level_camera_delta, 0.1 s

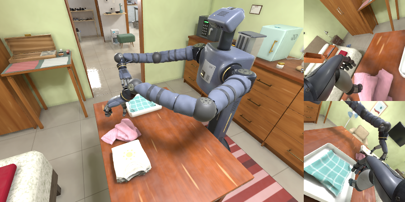R -159 551 896, 9 98 -18, 40 -20 -89, 22, tips 15 28 124, 21 65 125, 4 65 125, -12 66 122, -28 68 109. L -192 540 609, -8 100 -4, 98 7 -16, 60, tips 15 -9 124, 21 -84 125, 4 -84 125, -13 -85 122, -28 -87 109. Base. Camera 679, 0 60 80, 100 0 0

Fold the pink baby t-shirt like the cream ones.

R500500500500500500501t500500500i500500500m500501500r500500500l500500500 L498505501494510493499t500500500i500500500m500500500r500500500l500500500 B500500500
